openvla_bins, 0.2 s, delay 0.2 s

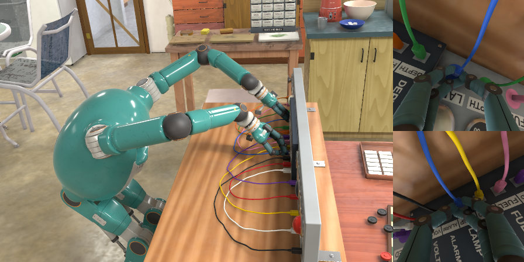R 331 76 1570, 76 62 21, 40 -70 60, 0, tips 0 -10 144, 12 12 146, -12 -4 142. L 404 -61 1809, 75 64 17, -5 -20 98, 0, tips 0 9 145, 12 -13 147, -12 3 142. Base. Camera 1717, -8 -88 -47

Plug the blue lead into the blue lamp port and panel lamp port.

131 129 128 128 128 128 0 128 128 128 128 128 128 128 128 128 131 129 128 128 128 128 0 128 128 128 128 128 128 128 128 128 128 128 128
